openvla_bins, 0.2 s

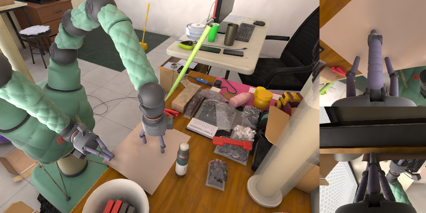R -179 183 669, 84 39 -37, 44 -10 89, 4. L -11 136 717, 5 69 72, -54 63 -57, 80. Camera 582, 0 -76 -65

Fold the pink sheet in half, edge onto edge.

128 128 128 128 128 128 2 128 128 128 128 128 128 198
